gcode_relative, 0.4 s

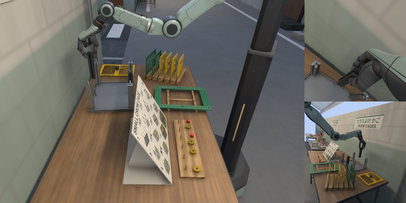R 714 415 281, -2 -2 -100, 83 56 -3, 23, tips 21 34 149, 31 76 150, 8 75 150, -13 52 68. Base. Camera -148 1260 737, 40 -74 -55, -87 -49 3

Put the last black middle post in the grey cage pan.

G91 G1 X-0.4 Y-0.7 Z-60.4 A0.0 B0.0 C0.0 S7.9
